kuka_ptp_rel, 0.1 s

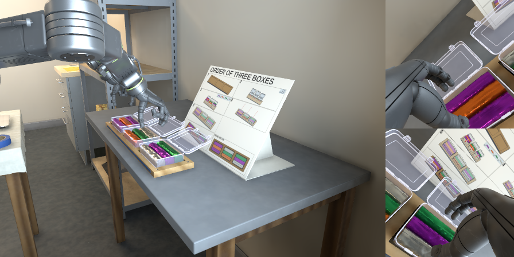R joints 106 50 -118 117 58 -61 80, 518 -177 120, -6 0 -100, 100 -1 -6, 50, tips 12 8 105, 20 70 106, 5 71 106, -9 34 55, -18 33 50. L joints 108 43 -120 115 58 -60 84, 523 147 117, -6 0 -100, -100 0 6, 50, tips 13 -8 105, 20 -70 105, 5 -71 105, -9 -34 55, -18 -32 50. Torso joints 685. Base. Camera 200 -989 391, 47 82 -32, 87 -50 -1

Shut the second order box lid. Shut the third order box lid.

R: PTP_REL {A1 -0.17, A2 0.29, A3 0.00, A4 -0.11, A5 -0.11, A6 0.19, A7 -0.29}
L: GRIP(50.6)
